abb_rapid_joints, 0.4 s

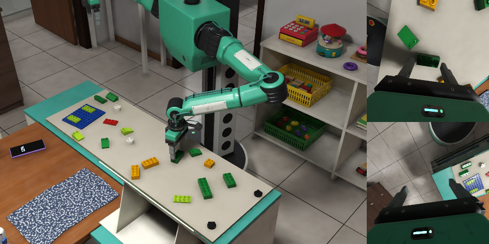R joints 110 77 -82 125 -69 109 -128, 404 -372 325, -1 0 -100, 0 100 0, 110. L joints 106 88 -124 123 80 -75 -22, 400 455 51, -1 0 -100, 85 53 0, 70. Torso joints 565. Base. Camera 1081 1679 1224, -40 -70 -59, -86 51 -1
T_ROB_R: MoveAbsJ [110.1,76.6,-82.4,124.8,-69.4,109.4,-127.9], vmax, fine, tool0;
T_ROB_R: g_MoveTo 110.0;
T_ROB_L: MoveAbsJ [105.6,88.2,-123.8,123.4,80.0,-74.9,-21.8], vmax, fine, tool0;
T_ROB_L: g_MoveTo 69.7;
Set_torso [564.6];
Set_base [0.0,0.0,0.0];

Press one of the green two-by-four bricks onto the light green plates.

T_ROB_L: MoveAbsJ [104.6,87.7,-124.3,122.9,79.3,-73.5,-21.6], vmax, fine, tool0;
